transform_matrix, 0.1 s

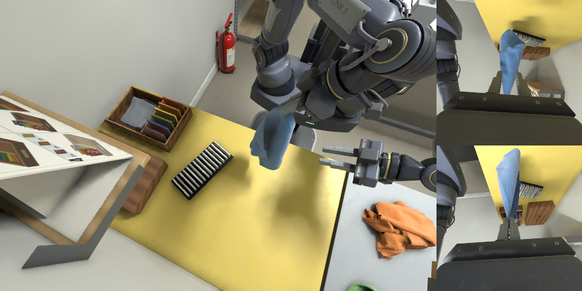R 427 -64 397, 1 -50 -86, 100 1 0, 2. L 428 89 257, 1 -91 -42, 100 1 0, 30. Base. Camera 740 -70 801, -36 -21 -91, -43 90 -4
right matrix: -0.002 1.000 0.006 0.427 0.864 0.005 -0.504 -0.064 -0.504 0.004 -0.864 0.397; gripper: 0.002
left matrix: -0.001 1.000 0.009 0.428 0.420 0.009 -0.908 0.089 -0.908 0.003 -0.420 0.257; gripper: 0.030
base: 0.000 0.000 0.000

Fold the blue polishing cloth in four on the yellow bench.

right matrix: -0.004 1.000 0.007 0.427 0.863 0.007 -0.504 -0.064 -0.504 0.004 -0.863 0.397; gripper: 0.000
left matrix: -0.002 1.000 0.009 0.428 0.407 0.009 -0.913 0.091 -0.913 0.002 -0.407 0.257
